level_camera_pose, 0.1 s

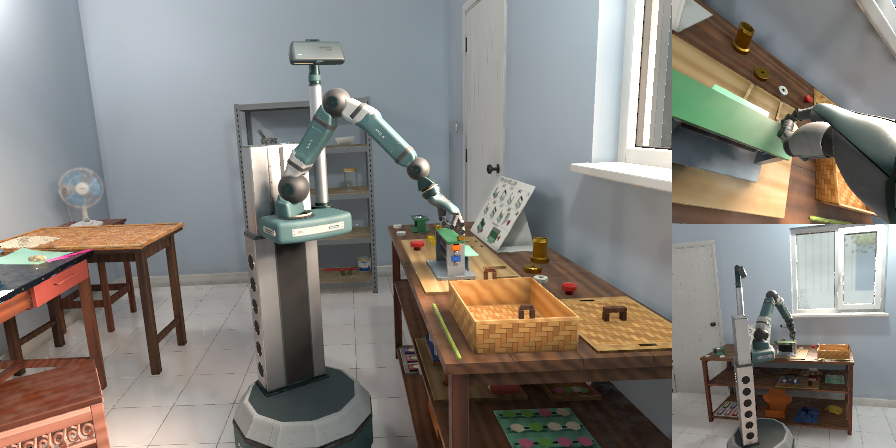R 347 375 1607, -14 99 4, 94 14 -32, 0, tips 32 78 94, 31 106 123, 5 40 64. Base. Camera 543, -1 20 98, 100 5 0
R587594652486599504594514468000t500500500i500500500m500500500 B500500500

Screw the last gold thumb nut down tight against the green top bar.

R589594649487599505593514467000i500505498m500501500
